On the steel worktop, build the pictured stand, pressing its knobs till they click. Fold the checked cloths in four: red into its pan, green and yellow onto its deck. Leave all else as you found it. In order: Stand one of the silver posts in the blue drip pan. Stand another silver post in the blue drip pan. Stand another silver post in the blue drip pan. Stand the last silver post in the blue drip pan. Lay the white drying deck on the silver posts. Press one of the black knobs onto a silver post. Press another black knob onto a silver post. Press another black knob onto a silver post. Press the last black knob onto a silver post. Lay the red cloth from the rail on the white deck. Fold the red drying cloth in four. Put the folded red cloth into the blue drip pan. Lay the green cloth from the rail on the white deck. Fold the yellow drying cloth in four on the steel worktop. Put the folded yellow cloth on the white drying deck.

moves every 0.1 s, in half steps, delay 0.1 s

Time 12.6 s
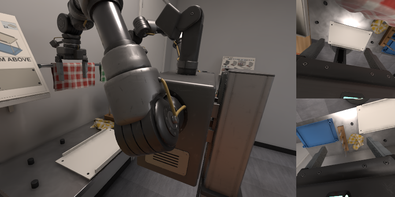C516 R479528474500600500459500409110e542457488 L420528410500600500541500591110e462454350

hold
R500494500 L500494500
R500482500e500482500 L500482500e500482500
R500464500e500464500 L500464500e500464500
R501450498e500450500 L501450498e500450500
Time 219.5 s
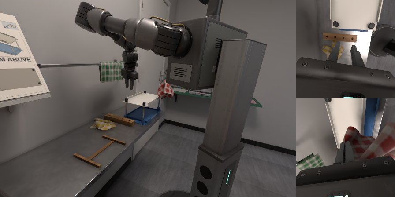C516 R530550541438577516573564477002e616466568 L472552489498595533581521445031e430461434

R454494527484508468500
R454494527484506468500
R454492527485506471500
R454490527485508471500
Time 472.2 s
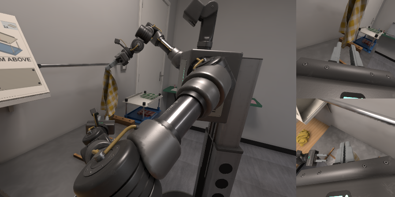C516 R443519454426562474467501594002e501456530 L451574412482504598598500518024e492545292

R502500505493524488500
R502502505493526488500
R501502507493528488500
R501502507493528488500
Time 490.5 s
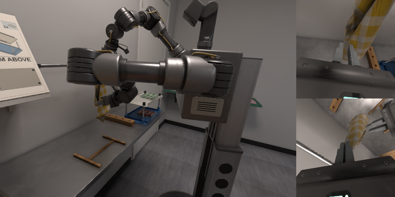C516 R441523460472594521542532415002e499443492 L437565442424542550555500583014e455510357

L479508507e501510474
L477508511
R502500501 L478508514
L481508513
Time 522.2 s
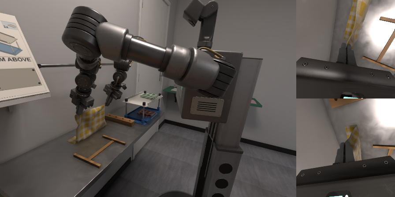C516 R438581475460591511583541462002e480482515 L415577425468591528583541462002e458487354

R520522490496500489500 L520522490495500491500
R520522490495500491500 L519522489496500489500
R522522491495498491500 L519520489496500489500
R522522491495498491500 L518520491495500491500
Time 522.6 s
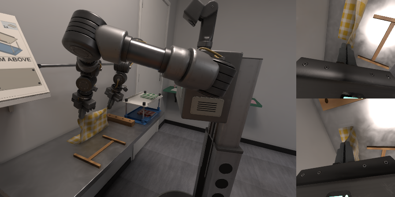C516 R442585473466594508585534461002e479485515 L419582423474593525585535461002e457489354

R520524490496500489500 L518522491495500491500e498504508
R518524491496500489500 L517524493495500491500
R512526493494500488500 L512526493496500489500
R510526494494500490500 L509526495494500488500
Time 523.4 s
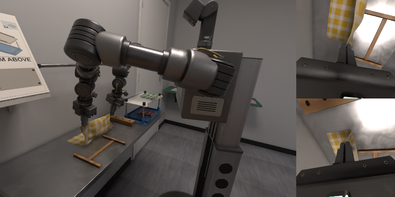C516 R447595471478598502589521460002e478493517 L423591421485597520589521460002e456494358

R480512510499500497500e499504497 L478514509
R480512508 L478514509498500499500
R480512508 L478514509498500499500
R483512507498500499500 L478514509
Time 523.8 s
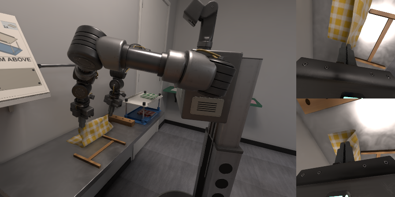C516 R443597472480598502589519459002e478494517 L419594423487597518589520459002e456497363

R482514509 L480514510498500499500
R482514509 L479516512
R482516509501500498500 L480518510
R482516509 L478518509
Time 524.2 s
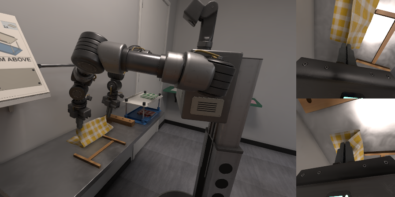C516 R440600474480598501589519459002e477497517 L415597425488598517589518459002e456500368

R483516507 L479518507
R484516506498500499500 L480518508
R484516506 L484520510498500499500
R486518506e498526504 L482520509
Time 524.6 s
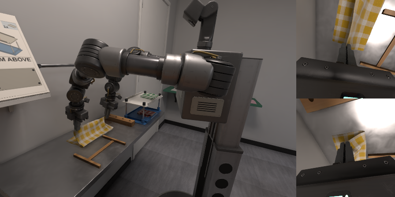C516 R436603475481598501590518459002e477499517 L410601427488598517589518459002e456504373

R488518507e498528504 L485524508
R488520507e498530504 L484524506
R487520505 L486524506499498502500e504534520
R487520505 L485524504
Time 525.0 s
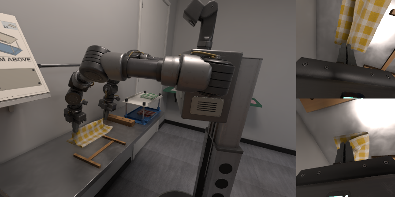C516 R434607477482598501590517459002e476504517 L407605428488598516589518459002e457509378

R488520506 L487526505
R488518506 L486522506
R491520505 L490526506498500499500
R494518504 L491524505
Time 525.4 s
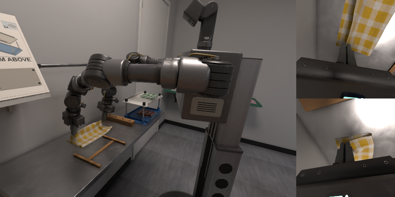C516 R431611478481598501590517459002e476508517 L404610429488598516590518460002e458516382

R495514502 L494518504
R495510502 L496512503
hold
R500500500
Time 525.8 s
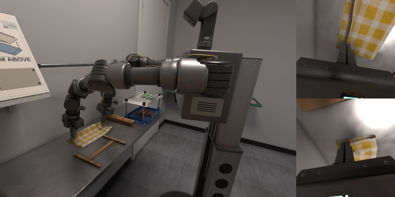C516 R430614478481598501590517459002e476511516 L403614430488598515590517459002e460520387

hold
hold
hold
R500500500503500499500 L498500499
R502500501505502498500 L498502499
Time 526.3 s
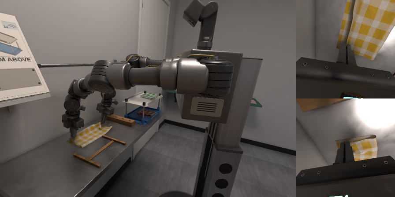C516 R430614478481598501590517459002e476511516 L403614430488598515590517459002e460520387

R502500501509502495500 L500504500
R504502502512502494500 L500504500503502499500
R504502500512502493500 L499504502
R504504502514504494500 L497506501503500499500
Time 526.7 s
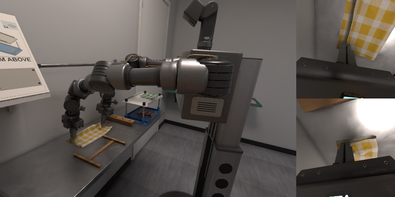C516 R430614479484598506590517459002e475511512 L403615430488598515590517459002e460521387

R504502502514504494500e492512465 L497506501503500499500e501506503
R505502503514502494500 L497506501e504516506
R505502503514502494500 L496504503503502499500
R505504503514502494500 L498506504
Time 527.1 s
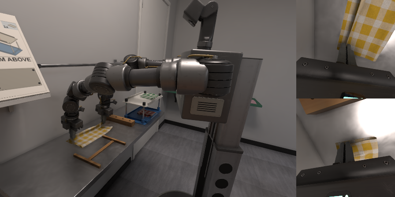C516 R431615479488598515590517459002e473513506 L402616430489598517590518459002e460523387

R504502502514504494500 L497504501503500499500
R504502502514504494500 L497506501
R504500502514504494500 L496504498503500499500
R506502501514502494500 L498504499
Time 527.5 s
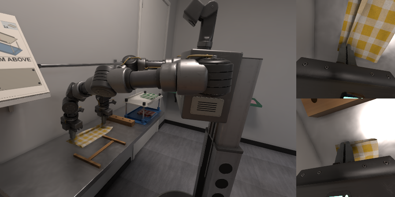C516 R431615479493597525589517459002e472514497 L401617431489598519590518459002e461525389

R504500502512502494500 L498504499
R504500502
R501500503503500499500 L498500499500500500500
hold
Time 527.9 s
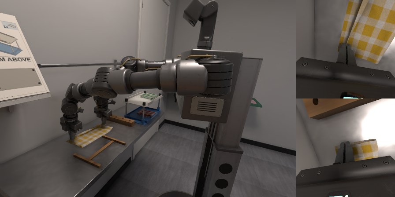C516 R432616479496595532589517459002e472516491 L401618431490597520589518459002e461526389

R502500501
hold
hold
hold
R501500503500500500510 L501500498500500500510
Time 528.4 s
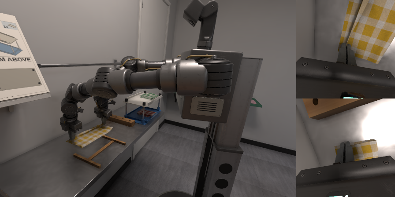C516 R432616479496595532590517459002e472516491 L401618431490597520589518459002e461527390

R501500503500500500507 L501500498500500500507
hold
hold
hold
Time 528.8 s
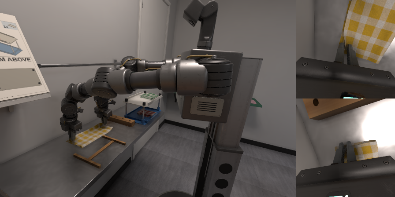C516 R432616480496595532590517459008e472516491 L401618431490597520589518459008e461526389

hold
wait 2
R498500499500500500506 L499500502500500500503
R496498500500500500512 L499500502500500500505
R495498502 L496498503
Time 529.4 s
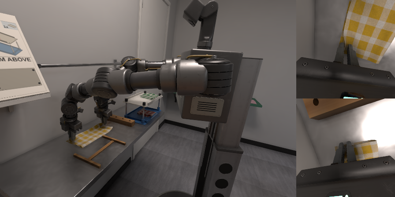C516 R432616480496595532590517459008e472516491 L401618431490597520589518459013e461527389

R492498503500500500515 L495496502
R492498503 L496496505
R489498504500500500506 L496496503500500500504
R489498504 L495496502
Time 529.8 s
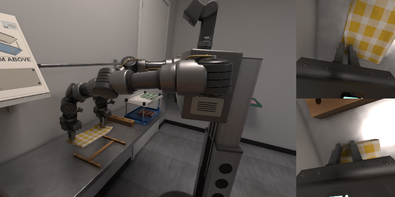C516 R430615480496595532590517459032e472516490 L400617432490597520589518459017e462527391

R488498506499500502505
R490496506 L499496502
R489494508498500504503 L499496502499500502503
R491496505498498504500 L499494502501500503500
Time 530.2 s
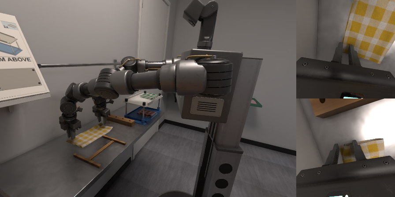C516 R428615481496595531589518459040e472516490 L399616432490597520589518459020e463528393

R491496505498498504500 L498496499
R494498504 L498496499
R496498503499500502500
hold
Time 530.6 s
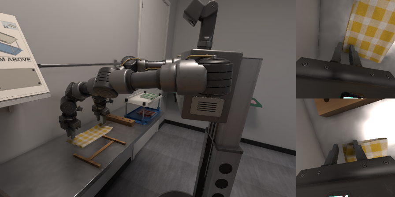C516 R427614482494595530589519459040e472515492 L399616432489597520589519459020e462527392

hold
hold
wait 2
R503494499496500503503 L504492497502500501507
R508486497495498506506 L509484495504500502512
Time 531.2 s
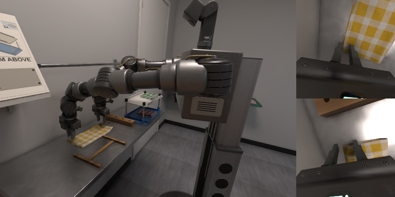C516 R427614482493595530589519459040e472515492 L399616432489597520589519459020e462527392

R512476494491496509500 L514470494506498505500
R514470489490494511500 L521462493508496506503
R511472487490488511500 L528464491511492505500
R505480485494480508500 L537476493513486502500
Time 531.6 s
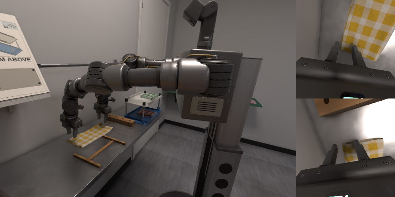C516 R428610481487596525589522460046e472510500 L402611431486596524589523461035e457520379

R494490484496474503500 L545488495512478499500
R489496481500472500504 L546494497512474499505
R487500481500470500500 L547500498512472499500
R487500481502468501504 L546502496512472499503
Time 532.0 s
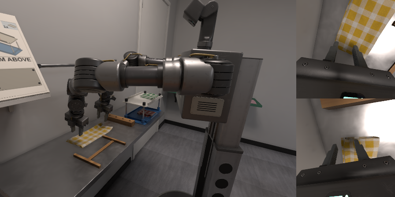C516 R428608478481596520594524474047e473507504 L410608430481594529593526475040e455517363

R486500482502468501500 L548500497512472499500
R486498482502468501500 L548500497512472499503
R487498481502470501500 L548500497512472499500
R487500481502470501503e499506502 L546502496512472499500e503510470
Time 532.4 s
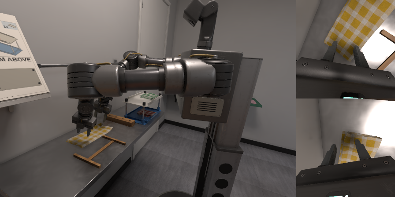C516 R425608474476596516597525495051e473506502 L419608429475592532596527496046e455520354

R488500479500470500500e501508503 L546500496512472499500e504510473
R489500481501468498500 L546500496512472499505
R489500481503468499500 L546500496512472499500
R489500481502468501500e498504495 L544502497512472499500
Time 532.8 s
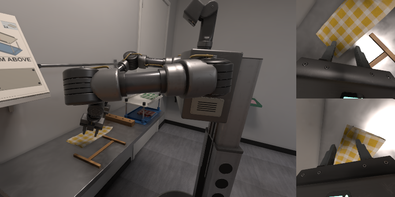C516 R423608471474596512596524516054e473507502 L428608428469589534595526517051e456523347

R488500479501470498500e500506500 L538502500512472499500
R487500481502470496503e499504493 L527502509512472499504
R487502481503470493500 L516502517512474497500
R488502479505472494500 L508502520514474498500
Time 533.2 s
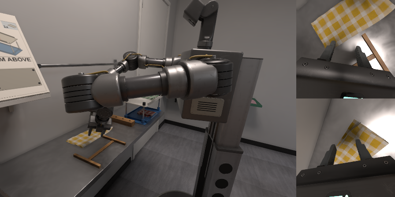C516 R421608467473596508590523536057e472508501 L435608428463586534590524537055e457527346

R488502479506472492500 L501502521515474496500
R489502477506472492500 L501504521515472496504
R488502479506472492500 L500502522514472498500
R487502481506472492503 L502502523514474498500
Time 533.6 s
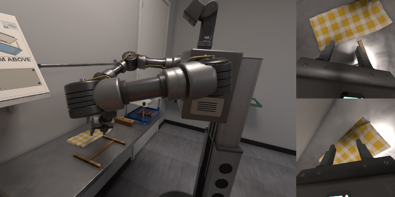C516 R418608462477597506582516554057e472508494 L436609432459584535582517555059e458531348

R487502481506470492500 L502502523514474498500e502516519
R490504480506470492500e499518464 L499504521514472498500e501516521
R492506480505470494500e500524473 L496506522513472500500
R493510483505472494500e500528471 L493508523513472502500
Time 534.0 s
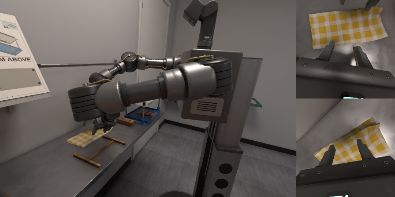C516 R416609458481598506570509571060e472510486 L436609437453581535570509571059e458535352

R491512487506472496500e502526472 L489508523512472503500
R494516486506472496500e502532472 L488512521510472503500
R491512487505472498500e504526478 L484510519510472503500
R494514486505474498500e502524472 L487510518510474503500
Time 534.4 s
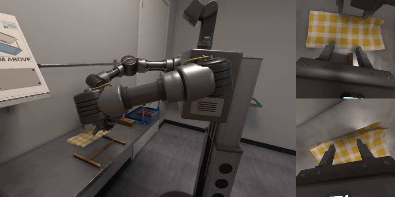C516 R414611455483598507556504583060e472515481 L434611441446578532555504583059e459540358

R494510488504480497500e507518477 L490508515507480503500
R499508493503486499500e501516485 L495504511505486503500
R499502497
hold
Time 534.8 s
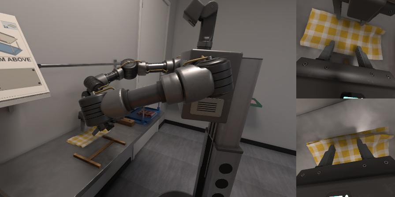C516 R413614453484599507543501590060e473519477 L432613444440575528542500591059e461544363

R500500500500500500500
R500500500
hold
hold
